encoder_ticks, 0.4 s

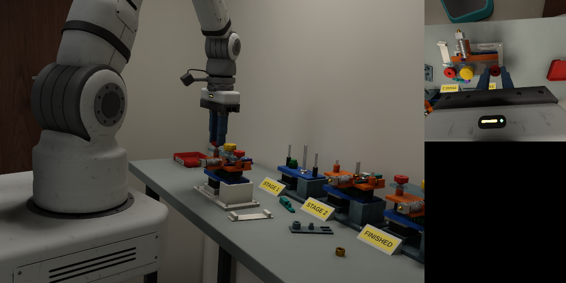R joints -21 23 117 0 40 -149, 483 164 133, -1 0 -100, 17 99 0, 24. Torso joints 471. Base. Camera -233 -661 349, 63 75 -20, 77 -64 5
1806,2305,3385,2048,2507,354,24,471,0,0,2048

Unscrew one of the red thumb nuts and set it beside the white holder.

1807,2304,3385,2048,2507,137,0,471,0,0,2048
